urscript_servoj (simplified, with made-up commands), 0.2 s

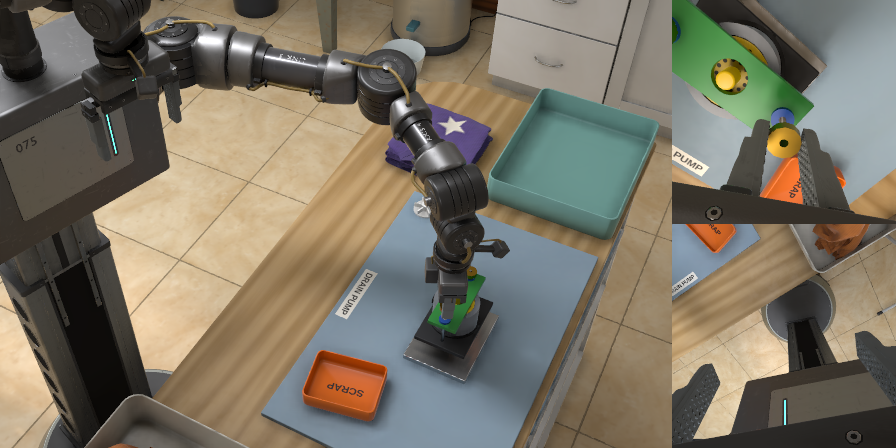R joints 160 -2 -101 96 -60 67 -160, 315 38 1473, 0 0 -100, 0 -100 0, 110. L joints 89 38 -105 63 -76 6 161, 611 415 1026, 1 0 -100, 71 -71 0, 25. Torso joints 891. Base. Camera 1213 -418 2281, -51 47 -72, 69 73 -1
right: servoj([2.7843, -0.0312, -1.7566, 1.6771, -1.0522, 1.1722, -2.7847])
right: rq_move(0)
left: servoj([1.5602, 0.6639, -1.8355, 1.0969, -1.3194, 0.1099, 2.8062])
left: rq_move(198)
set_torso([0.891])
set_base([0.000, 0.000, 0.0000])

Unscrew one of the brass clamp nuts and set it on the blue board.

right: servoj([2.7921, -0.0335, -1.7612, 1.6688, -1.0546, 1.1820, -2.7933])
left: servoj([1.6771, 0.6800, -1.9713, 1.2104, -1.2822, 0.1930, 2.6172])
left: rq_move(221)
set_torso([0.888])
set_base([0.000, 0.000, 0.0001])
